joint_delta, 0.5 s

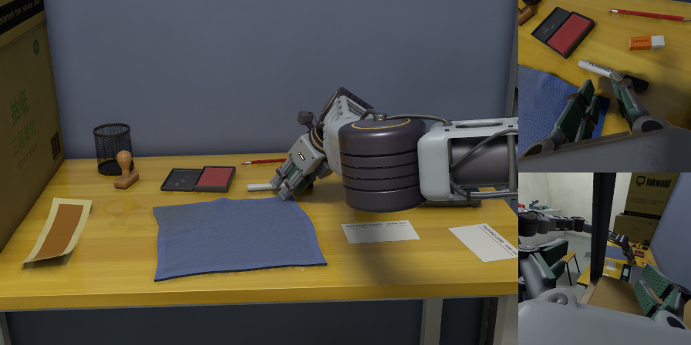R joints 66 38 -48 100 -44 65 -42, 514 20 365, -24 96 -17, 96 21 -17, 112. L joints 56 78 -64 85 -130 57 61, 641 685 32, 48 42 -77, 67 -74 1, 30. Torso joints 195. Camera -630 744 580, 92 0 -38, -1 -100 -3

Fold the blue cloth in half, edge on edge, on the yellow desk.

R501499500499500500500500 L498496498494504497498470
